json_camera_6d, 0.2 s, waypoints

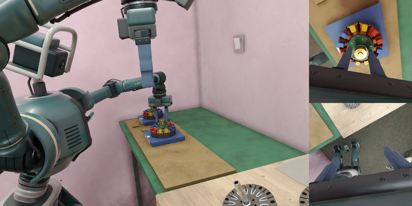R -14 -53 470, 10 97 23, 3 23 -97, 110. L 37 83 1179, 10 97 23, 95 -2 -30, 40. Base. Camera 465, -10 -97 -23
{"right": {"position": [-0.014, -0.053, 0.470], "rotation": [0.995, -0.102, 0.010, 0.033, 0.227, -0.973], "gripper": 0.110}, "left": {"position": [0.037, 0.083, 1.179], "rotation": [0.287, -0.245, 0.926, 0.953, -0.023, -0.302], "gripper": 0.040}, "base": [0.000, 0.000, 0.000]}

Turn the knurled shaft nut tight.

{"right": {"position": [-0.014, -0.053, 0.470], "rotation": [0.995, -0.102, 0.010, 0.033, 0.227, -0.973], "gripper": 0.110}, "left": {"position": [0.037, 0.083, 1.179], "rotation": [0.286, -0.245, 0.926, 0.954, -0.024, -0.300], "gripper": 0.001}, "base": [0.000, 0.000, 0.000]}
